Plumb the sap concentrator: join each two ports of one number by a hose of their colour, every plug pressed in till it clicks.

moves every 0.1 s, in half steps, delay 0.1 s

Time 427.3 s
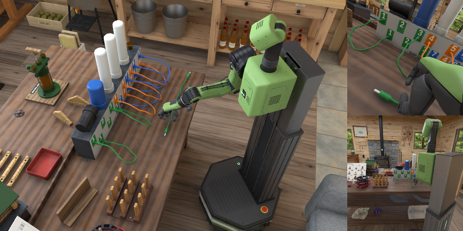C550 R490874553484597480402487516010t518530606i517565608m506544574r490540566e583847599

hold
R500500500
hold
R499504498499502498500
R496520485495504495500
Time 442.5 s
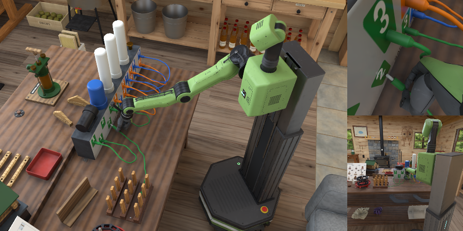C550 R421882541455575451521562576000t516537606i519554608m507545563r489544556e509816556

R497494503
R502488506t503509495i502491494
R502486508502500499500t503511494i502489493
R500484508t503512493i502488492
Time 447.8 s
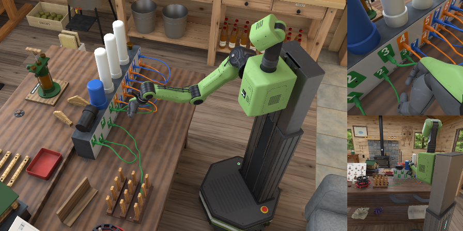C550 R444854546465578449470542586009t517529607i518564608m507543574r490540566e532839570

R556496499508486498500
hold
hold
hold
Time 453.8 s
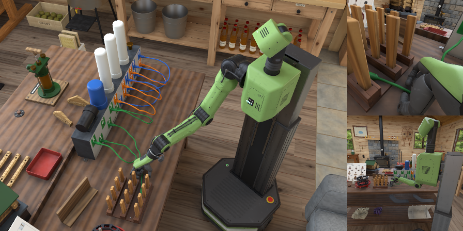C550 R459887470501592460400500497009t517530606i518564607m507543574r490540566e537848542

hold
Rt500505500i500496500
hold
Rt500504500i500496500
Rt500502500i501496500
R498502502i501496500
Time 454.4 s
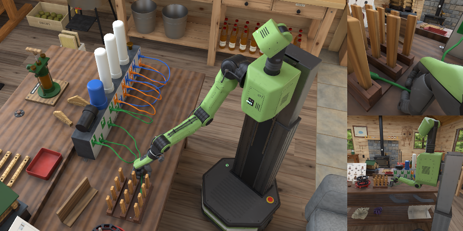C550 R459888470501592460400500497003t518534606i518560607m507543574r490540566e538848542

Rt500502501i501496501
Rt499502500i500496500
Rt499503500i500495500
Rt499503500i500495500
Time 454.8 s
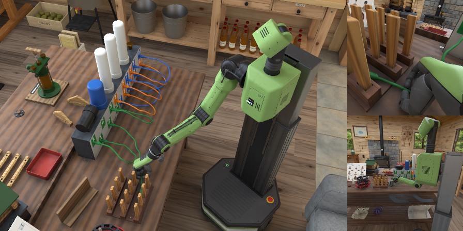C550 R459887470501592460400500497000t518535606i519556608m507543574r490540566e537848542

Rt500503500i501495500
Rt500504500i501495499
Rt500501499i501497498
Rt500507496i501493495m500500498r500500498
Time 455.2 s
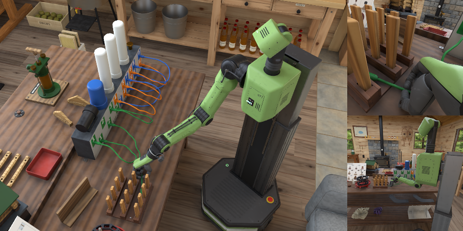C550 R459887470501592460400500497000t518536607i519553609m507543574r490540566e537848542

Rt501511493i502489492m500500497r500500497
R501498504t501513493i502487492m500500497
R502488511501498504500m500500497r500500497
R503476521501498508500t501510495i502490494m500500497r500500497
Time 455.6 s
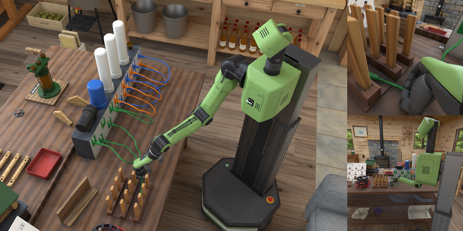C550 R459887471501592460400500497000t518537606i519552608m507543571r490540563e537848542

R503466533502498511500t500507497i501493496m500500497
R505464547506498511500t500506497i501494496m500500497r500500497
R505466556508496511500i501494497m500500497
R508474562512494512500m500500497r500501497
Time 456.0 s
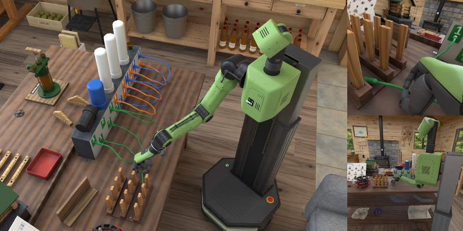C550 R459881477495593462400493496000t518536607i520552608m507543568r490540560e538849549

R510480562518490511500m500500497
R517486557525486510500i501494496r500501498
R527490545527482508500m500501498r500501498
R538496528526478504500
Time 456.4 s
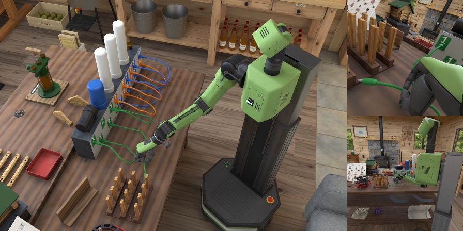C550 R461877490490596473402486488000t518536607i519552608m507543564r490541557e539848561

R549498510524476502500r500501499
R552506490520476499500m500501499
R547512473515476496500
R539520462513478492500
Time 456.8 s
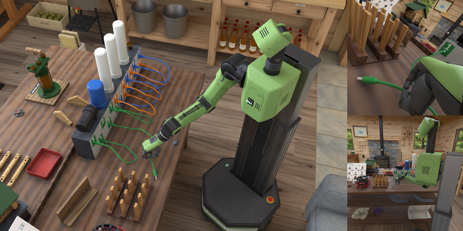C550 R470877494491599488405487470000t518536607i519552608m507544563r490542556e544849564

R525528457511482492500
R514532462509486491500
R507534471507490493500
R503528482505496493500
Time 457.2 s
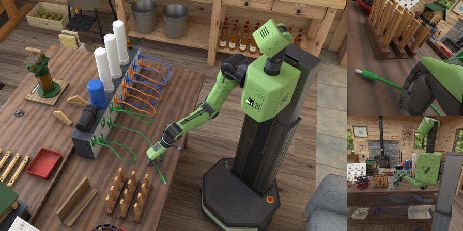C550 R476883486498600496410496456000t518536607i519552608m507545562r490543556e547851552

R502524490
R501516494501500496500
hold
hold
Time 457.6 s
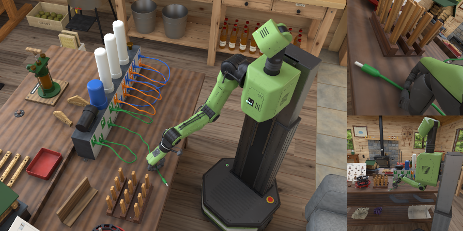C550 R477887484501600498411500455000t518536607i519552608m507545562r490543556e547852550

hold
hold
Rt500505497i501496497m500500501r500500501
Rt500500499i500503499m500499505r500499504
Rt499494500i498510500m500497508r500499505
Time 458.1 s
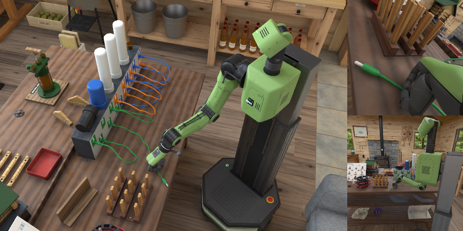C550 R477887484501600498411500455000t518536607i519552608m507545562r490543556e547852550

Rt499492501i498513500m499499507r500497507
Rt499492502i498511500m499500506r500498507
Rt500496500i500505500m500500502r500499505
Ri500501500m500500502
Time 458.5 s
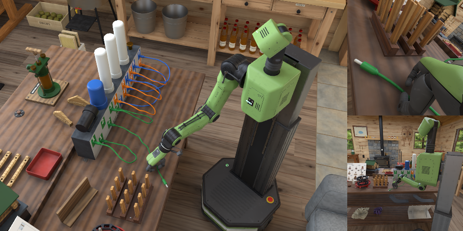C550 R477887484501600498411500455011t517529607i517565608m506543571r490540564e547852550

Rt500500499m500500502
hold
hold
R503498492m500500501
R512498478496496499500
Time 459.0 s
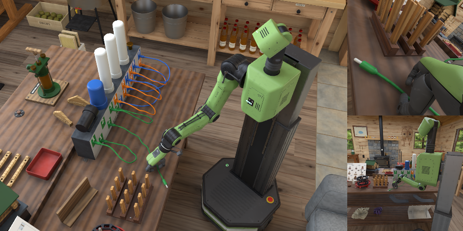C550 R477887484501600498411500455011t517528607i518566608m506543573r490540566e547852550

R522498461494494497500
R528500452492492497500
R526500452492492497500
R523504459494492497500
